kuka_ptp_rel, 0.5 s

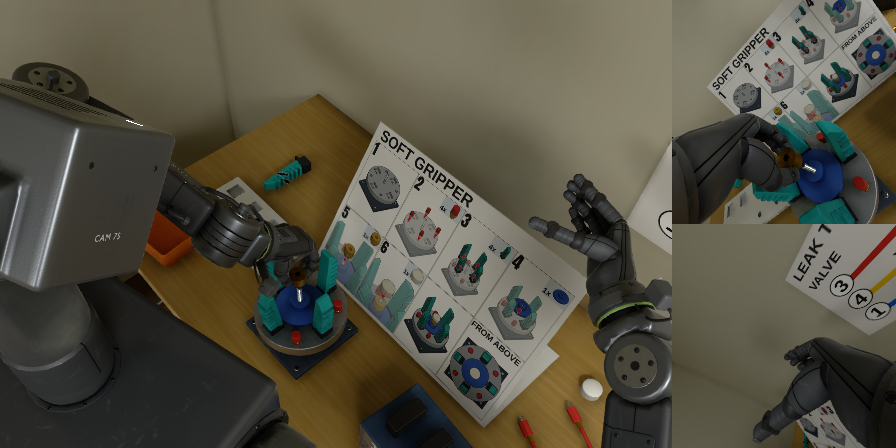R joints 9 54 3 117 107 -31 62, 515 -230 443, 17 97 17, 98 -15 -15, 81, tips 13 -10 103, 18 89 104, 3 90 105, -11 90 102, -24 88 86. L joints 80 42 -109 130 28 -71 89, 419 80 163, 0 0 -100, -97 26 0, 20, tips 13 -23 104, 20 -56 105, 5 -55 105, -9 -36 47, -18 -35 43. Torso joints 917. Base. Camera -19 -284 998, 52 35 -78, 56 -83 0

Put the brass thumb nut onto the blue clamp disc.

R: PTP_REL {A1 0.07, A2 -0.01, A3 -0.06, A4 -0.04, A5 -0.02, A6 -0.01, A7 0.01}
L: PTP_REL {A1 -0.57, A2 -0.20, A3 -0.23, A4 -0.24, A5 -1.06, A6 0.01, A7 0.38}
L: GRIP(4.4)
